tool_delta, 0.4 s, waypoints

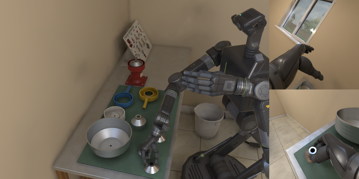R 50 1024 781, 17 79 -59, -96 0 -28, 17, tips 15 23 125, 15 68 126, 6 43 74, -10 41 66, -21 39 60. L 196 464 726, -76 10 64, 63 36 69, 96, tips 15 12 123, 21 -106 124, 4 -106 125, -13 -107 122, -28 -104 102. Base. Camera 1064, -2 59 81, 100 3 0

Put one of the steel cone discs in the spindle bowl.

R499500500500500500483t500508499i500494499m500500495r500500495l500501496 L500500500 B500500500
